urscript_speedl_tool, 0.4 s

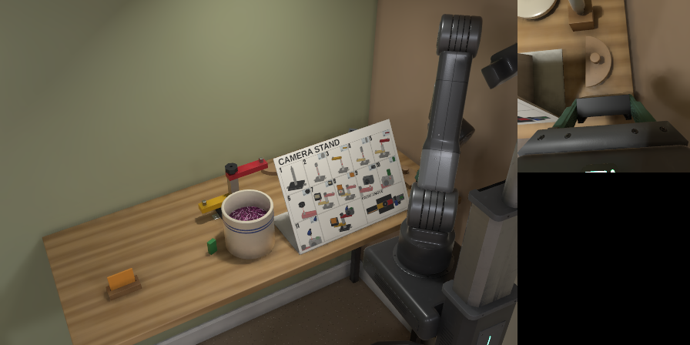R 509 1115 1462, -17 93 33, 89 0 46, 82. Base. Camera 1191, -3 60 80, 100 5 0

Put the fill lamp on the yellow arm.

speedl(in_tool([0.225, -0.003, -0.048, 0.09, -0.03, 0.01]), a=5)
rq_move(89)
set_base([0.000, 0.000, 0.000])
